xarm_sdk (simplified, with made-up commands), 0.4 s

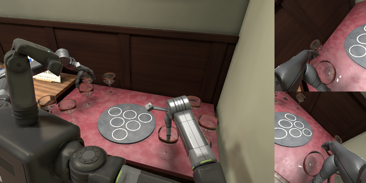R 448 -322 176, 0 0 -100, 94 34 0, 96, tips 15 -19 120, 21 112 121, 4 113 122, -13 114 118, -28 111 97. L 566 270 184, 0 0 -100, -99 16 0, 96, tips 15 19 119, 21 -112 121, 4 -113 122, -13 -114 118, -29 -111 97. Base. Camera -135 -477 742, 74 40 -54, 48 -88 1
right.set_servo_cartesian([447.5, -322.5, 176.2, -179.9, 0.0, 109.9])
right.set_gripper_position(850)
right.move_thumb(14.7, -19.1, 119.5)
right.move_index(20.9, 112.0, 120.6)
right.move_middle(4.2, 112.9, 121.8)
right.move_ring(-12.5, 113.6, 117.5)
right.move_little(-28.4, 111.0, 97.4)
left.set_servo_cartesian([566.0, 269.9, 183.6, -179.9, -0.2, -99.2])
left.set_gripper_position(850)
left.move_thumb(14.9, 19.0, 119.4)
left.move_index(20.9, -111.5, 120.7)
left.move_middle(4.0, -112.7, 121.9)
left.move_ring(-12.5, -113.5, 117.8)
left.move_little(-28.6, -111.0, 97.4)
base.move(0.0, 0.0, 0.0)

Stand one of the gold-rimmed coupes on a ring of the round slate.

right.set_servo_cartesian([447.4, -322.7, 176.4, -179.9, 0.0, 109.9])
right.move_thumb(14.7, -18.8, 119.9)
right.move_index(20.9, 112.7, 121.1)
right.move_middle(4.2, 113.0, 121.7)
right.move_ring(-12.6, 113.8, 117.7)
right.move_little(-28.3, 110.8, 97.5)
left.set_servo_cartesian([568.1, 277.8, 174.9, -180.0, -0.2, -99.7])
left.move_thumb(14.9, 19.2, 119.5)
left.move_index(20.9, -112.5, 120.3)
left.move_middle(4.0, -113.5, 121.8)
left.move_ring(-12.6, -113.1, 117.8)
left.move_little(-28.6, -110.8, 97.5)
